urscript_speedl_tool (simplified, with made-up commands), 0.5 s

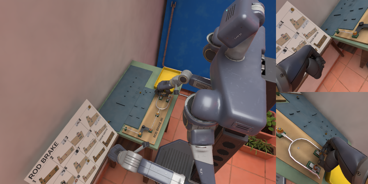R 154 984 801, -3 100 2, -95 -4 30, 1, tips 18 34 106, 19 57 108, 6 44 69, -10 42 62, -21 41 56. L -89 939 361, 0 100 0, 66 -1 -75, 0, tips 21 -44 80, 18 -47 124, 6 -44 74, -10 -40 66, -22 -39 60. Base. Camera 1005, 0 76 65, 100 0 0

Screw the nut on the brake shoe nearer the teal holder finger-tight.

right: speedl(in_tool([0.000, 0.000, 0.000, 0.00, 0.00, 0.00]), a=5)
right: rq_move(251)
right: set_thumb([-0.024, 0.001, -0.001])
right: set_index([0.019, -0.004, -0.001])
right: set_middle([0.000, 0.000, 0.000])
right: set_ring([0.000, 0.000, 0.000])
right: set_little([0.000, 0.000, 0.000])
left: speedl(in_tool([0.000, 0.000, 0.000, 0.00, 0.00, 0.00]), a=5)
left: rq_move(255)
left: set_thumb([0.000, 0.000, 0.000])
left: set_index([0.000, 0.000, 0.000])
left: set_middle([0.000, 0.000, 0.000])
left: set_ring([0.000, 0.000, 0.000])
left: set_little([0.000, 0.000, 0.000])
set_base([0.000, 0.000, 0.000])
